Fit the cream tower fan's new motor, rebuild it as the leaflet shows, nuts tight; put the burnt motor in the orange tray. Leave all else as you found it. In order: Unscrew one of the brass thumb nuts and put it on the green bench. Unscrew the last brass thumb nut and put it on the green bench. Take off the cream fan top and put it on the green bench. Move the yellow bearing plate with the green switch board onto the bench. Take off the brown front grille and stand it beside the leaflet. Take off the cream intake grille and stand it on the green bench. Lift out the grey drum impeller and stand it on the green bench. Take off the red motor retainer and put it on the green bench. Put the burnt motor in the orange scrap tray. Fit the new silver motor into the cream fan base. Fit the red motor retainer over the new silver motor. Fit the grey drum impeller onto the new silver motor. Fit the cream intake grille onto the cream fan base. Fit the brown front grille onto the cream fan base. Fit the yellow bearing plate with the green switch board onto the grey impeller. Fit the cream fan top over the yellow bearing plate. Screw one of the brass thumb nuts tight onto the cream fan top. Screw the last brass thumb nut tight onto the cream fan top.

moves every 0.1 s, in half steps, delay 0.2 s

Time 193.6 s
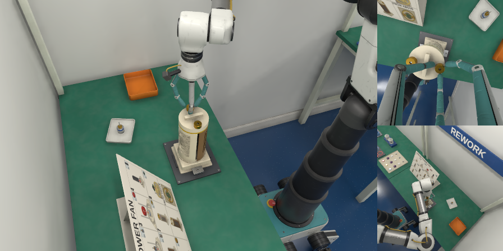C551 R503685417501600500495500600031t500478700i519511700m481511700e536616502

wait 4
R503496497502496501500t500505500i495497500m504497500
R503496497502492501500
R503498497500484500500t500505500i495497500m505497500
R503498499500472500500t500505500i495497500m505497500
R504498499500440500500t500502499i497498499m503499499
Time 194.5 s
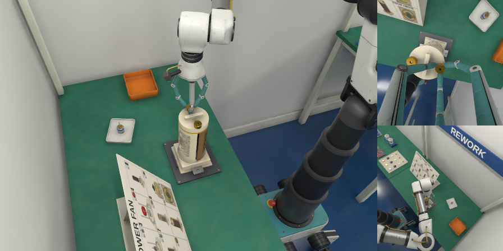C551 R503685416501600501491499600023t500483700i515509700m484509700e535616501

R504498499500404500500t500507497i490493496m510495496e500486506
R504498499500378500500t500514494i483489492m518491492
R503498499500368500500t500512496i485490493m516492494
R503498499499366502500
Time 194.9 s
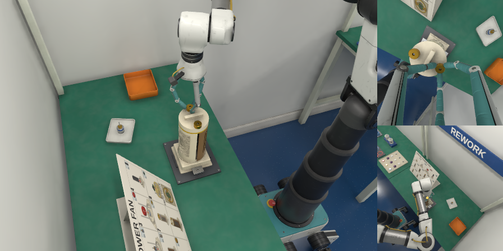C551 R503685416501600501455500590020t500484699i514508700m485508699e535615502

R503496499499366502500i485491494
R503496499500366500500e501484509
R503496499500366500500
R503496499500364500500
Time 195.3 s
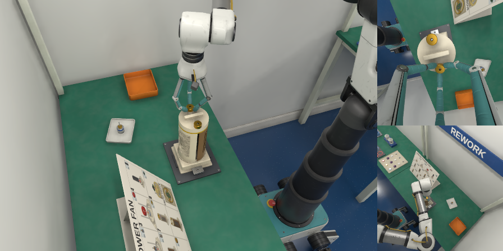C551 R503685416500600500403500523019t500484699i513508699m485508699e535613502

R503496499500364500500
R503496499500364500500
R503496499500366500500t500512496i485490494m516492494e500482506
R503496499500366500500t500514496i482488493m518491493
